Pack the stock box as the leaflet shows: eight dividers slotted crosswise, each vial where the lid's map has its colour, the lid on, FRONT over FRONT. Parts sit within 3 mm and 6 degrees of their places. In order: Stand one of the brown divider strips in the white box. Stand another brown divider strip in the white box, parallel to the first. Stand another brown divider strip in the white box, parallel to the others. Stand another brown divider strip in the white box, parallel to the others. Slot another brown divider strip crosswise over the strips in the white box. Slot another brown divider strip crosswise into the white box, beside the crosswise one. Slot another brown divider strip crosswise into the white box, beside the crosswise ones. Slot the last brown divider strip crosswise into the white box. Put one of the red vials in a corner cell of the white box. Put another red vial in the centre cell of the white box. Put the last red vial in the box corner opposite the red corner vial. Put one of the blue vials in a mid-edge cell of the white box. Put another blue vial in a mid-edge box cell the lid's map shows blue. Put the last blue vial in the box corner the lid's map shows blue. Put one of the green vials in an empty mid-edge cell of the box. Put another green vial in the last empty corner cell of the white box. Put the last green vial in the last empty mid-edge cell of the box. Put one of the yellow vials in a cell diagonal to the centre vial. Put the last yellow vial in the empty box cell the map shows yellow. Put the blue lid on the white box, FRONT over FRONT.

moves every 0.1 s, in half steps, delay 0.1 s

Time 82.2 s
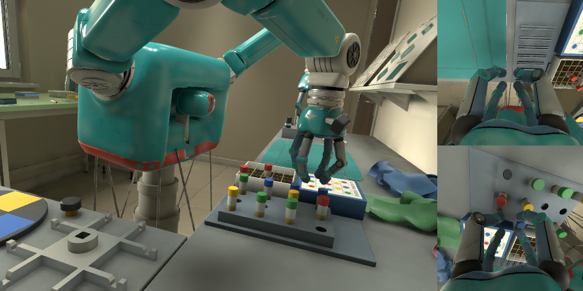C513 R550540366500600500434500575030t500478623i522500623m500522622r478500623e489469328 L570521451498600499546500411021t500517623i517500623m500483623r483500623e560443519

R507512482
hold
hold
hold
hold
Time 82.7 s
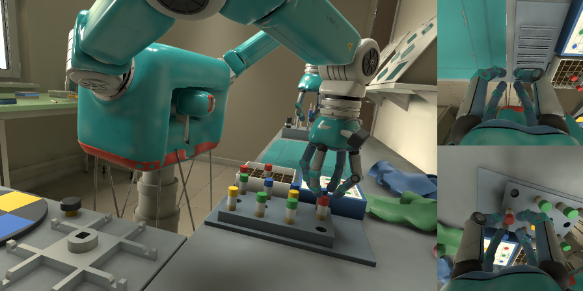C513 R551543362500600500434500575030t500478623i522500623m500522622r478500623e489471328 L570521451498600499546500411021t500517623i517500623m500483623r483500623e560443519

R500508500t500503500i497500500m500497500r503500500
R502520500t500504500i496500500r504500500
R500520500t500504500i496500500m500496500r504500500
R500514502502500500500t500504500i496500500m500496500r504500500
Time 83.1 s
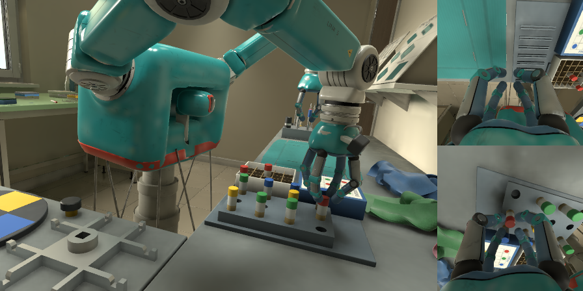C513 R552546362500600500434500575024t500482623i519500623m500519623r481500623e490472328 L570522451498600499546500411021t500517623i517500623m500483623r483500623e560443519

Rt500504500i496500500r504500500
Rt500504500i496500500m500496500r504500500
Rt500504500i495500500m500496500r505500500
Rt500504500i495500500r505500500
